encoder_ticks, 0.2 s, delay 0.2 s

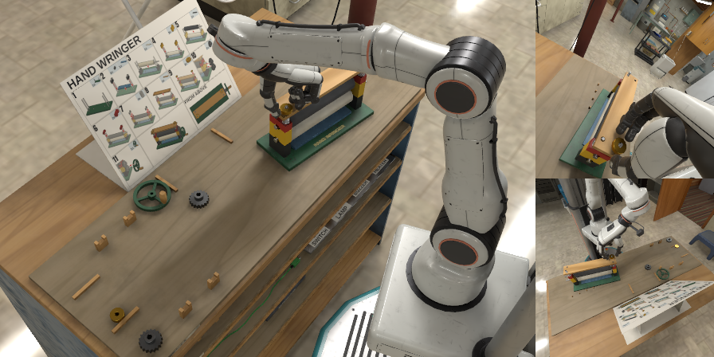R joints 10 9 98 -69 110 84, 494 -205 195, -1 0 -100, -56 -83 0, 36, tips 21 38 176, 34 96 178, 9 94 178, -14 57 94, -30 56 84. Torso joints 410. Camera 212 754 1172, 20 -59 -78, -94 -33 1
2157,2154,3166,1268,3295,3009,36,21,38,176,34,96,178,9,94,178,-14,57,94,-30,56,84,410

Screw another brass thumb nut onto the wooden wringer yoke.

2147,2075,3230,1283,3169,2914,37,21,38,176,34,95,178,9,95,178,-14,57,94,-30,56,84,410
